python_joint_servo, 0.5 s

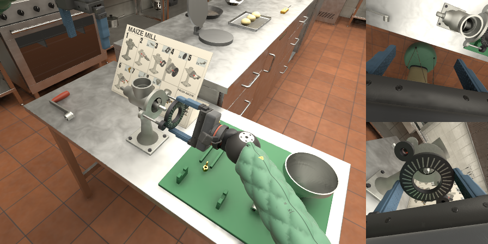R joints 77 70 -80 116 -5 39 -161, 690 -205 189, 9 100 0, 34 -3 94, 92. L joints 102 30 -66 106 -70 115 -97, 641 38 378, 0 0 -100, 0 -100 0, 110. Torso joints 499. Base. Camera 267 -444 620, 65 33 -69, 49 -87 4
right.servo_j([1.342, 1.224, -1.403, 2.020, -0.079, 0.687, -2.815])
right.gripper.move(0.092)
left.servo_j([1.786, 0.515, -1.147, 1.850, -1.223, 2.011, -1.689])
left.gripper.move(0.110)
torso.move(0.499)
base.move(0.000, 0.000, 0.000)

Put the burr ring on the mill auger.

right.servo_j([1.316, 1.162, -1.371, 2.037, -0.118, 0.613, -2.783])
right.gripper.move(0.082)
left.servo_j([1.785, 0.515, -1.148, 1.851, -1.224, 2.010, -1.689])
